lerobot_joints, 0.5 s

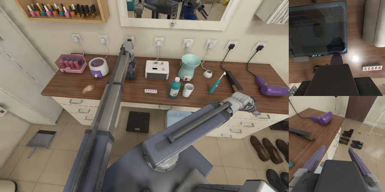R joints 101 3 9 -20 -39 25, -114 -749 173, -35 -73 -59, -90 44 0, 80. L joints -45 217 238 0 -90 0, 655 -435 76, 0 0 -100, -71 -71 0, 0. Torso joints 605. Camera 15 -49 766, 45 -37 -81, -64 -77 0
{"right_j1.pos": 101.0, "right_j2.pos": 3.3, "right_j3.pos": 9.2, "right_j4.pos": -19.7, "right_j5.pos": -38.6, "right_j6.pos": 24.7, "right_grip.pos": 100, "left_j1.pos": -45.0, "left_j2.pos": 217.1, "left_j3.pos": 237.7, "left_j4.pos": -0.2, "left_j5.pos": -90.0, "left_j6.pos": 0.0, "left_grip.pos": 0, "t1.pos": 604.7}

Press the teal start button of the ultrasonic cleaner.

{"right_j1.pos": 100.9, "right_j2.pos": 3.2, "right_j3.pos": 9.2, "right_j4.pos": -19.8, "right_j5.pos": -38.5, "right_j6.pos": 24.8, "right_grip.pos": 100, "left_j1.pos": -45.0, "left_j2.pos": 217.3, "left_j3.pos": 237.8, "left_j4.pos": -0.2, "left_j5.pos": -90.0, "left_j6.pos": 0.0, "left_grip.pos": 0, "t1.pos": 620.1}
